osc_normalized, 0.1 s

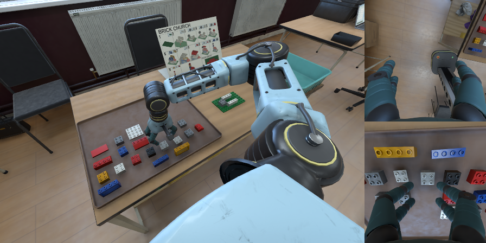R 409 -231 59, 8 -2 -100, 23 97 -1, 43, tips 19 -30 131, 19 30 131, -19 30 131, -19 -30 131. L 397 339 314, 0 0 -100, 0 -100 0, 112, tips 19 66 131, 19 -66 131, -19 -66 131, -19 66 131. Head -44 50. Camera 109 -53 556, 46 -45 -77, -70 -72 0

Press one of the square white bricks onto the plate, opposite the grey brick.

[0.001, 0.003, -0.003, 0.000, 0.000, 0.000, 0.23, 0.000, 0.000, 0.000, 0.000, 0.000, 0.000, 0.000, 0.000, 0.000, 0.000, 0.000, 0.000, 0.000, 0.000, 0.000, 0.000, 0.000, 0.000, -1.00, 0.000, 0.000, 0.000, 0.000, 0.000, 0.000, 0.000, 0.000, 0.000, 0.000, 0.000, 0.000, 0.000, 0.000]
